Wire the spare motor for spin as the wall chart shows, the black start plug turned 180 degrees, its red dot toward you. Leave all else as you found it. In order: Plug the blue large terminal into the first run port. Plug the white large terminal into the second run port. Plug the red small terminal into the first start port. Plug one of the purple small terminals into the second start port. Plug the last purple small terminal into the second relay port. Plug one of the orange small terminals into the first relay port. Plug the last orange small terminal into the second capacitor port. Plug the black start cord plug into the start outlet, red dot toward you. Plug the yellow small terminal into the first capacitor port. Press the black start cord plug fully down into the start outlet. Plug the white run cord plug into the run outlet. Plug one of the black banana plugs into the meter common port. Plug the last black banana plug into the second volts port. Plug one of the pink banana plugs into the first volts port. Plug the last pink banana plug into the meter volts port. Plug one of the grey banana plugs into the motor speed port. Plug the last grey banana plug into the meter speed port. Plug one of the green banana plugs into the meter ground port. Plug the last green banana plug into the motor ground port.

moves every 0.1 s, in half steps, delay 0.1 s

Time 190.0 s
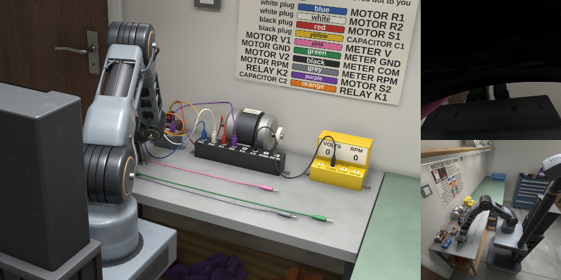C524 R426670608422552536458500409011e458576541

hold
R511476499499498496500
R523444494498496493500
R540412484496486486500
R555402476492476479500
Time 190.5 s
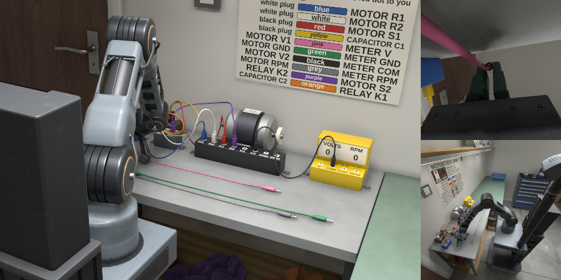C524 R431660606424557531462500407011e459569535

R568400472490466468500
R576406468491460460500
R588422463490454454500
R597438459494448448500
R605462455499446446500
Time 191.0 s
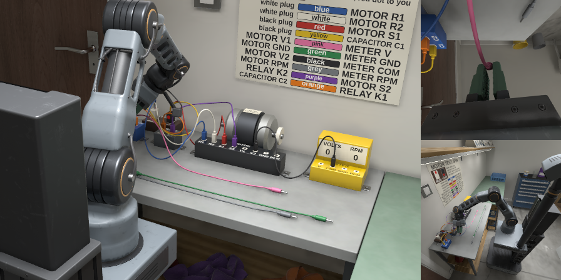C524 R452637597445583501500501400011e461559523

R607484454505446445500
R609498454512446445500
R611506453516444446500
R612508451521444448500
R613510454526444451500
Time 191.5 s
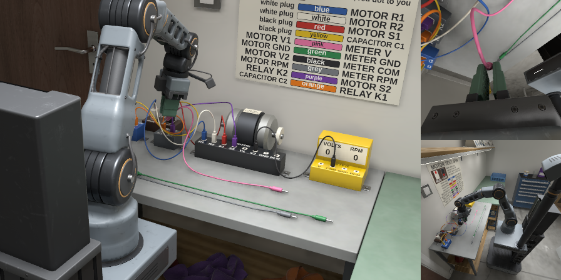C524 R478636586487599495544501410011e461555515

R615508454530446454500
R615508456533446457500
R607506460536450462500
R593506466534456470500
R574506475529466479500
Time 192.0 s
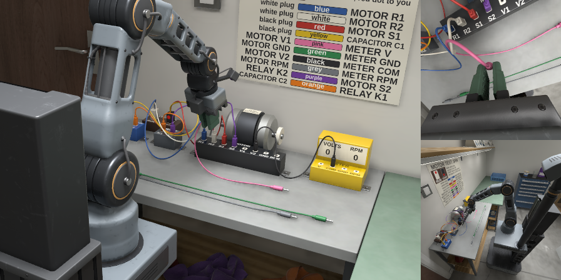C524 R507638575519594528581501441011e461549499

R559510484523474484500
R551526502516480488500
R550544523510486493500
R547552553506492495500
R540548572
